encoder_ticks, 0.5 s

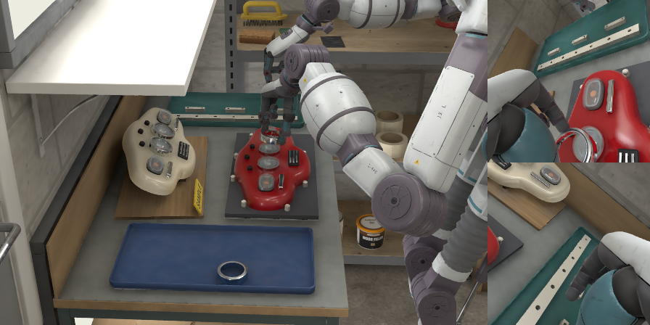R joints -10 52 8 129 41 -61 17, 465 -390 119, 0 -1 -100, 98 18 0, 23, tips 21 28 153, 23 88 155, 8 54 93. L joints 34 25 -51 125 22 -79 3, 482 -62 116, 13 10 -99, -56 83 1, 38, tips 21 -18 153, 22 -97 155, 9 -56 78. Torso joints 539. Base. Camera 451 1592 925, 6 -88 -48, -100 -6 -1
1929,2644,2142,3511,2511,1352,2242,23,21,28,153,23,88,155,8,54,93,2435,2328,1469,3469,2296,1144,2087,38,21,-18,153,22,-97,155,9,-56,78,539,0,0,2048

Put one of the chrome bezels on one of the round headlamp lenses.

1928,2644,2143,3510,2513,1354,2241,23,21,28,153,22,88,155,8,55,93,2432,2300,1446,3436,2258,1161,2090,23,22,-33,151,23,-82,152,9,-56,78,539,0,0,2048
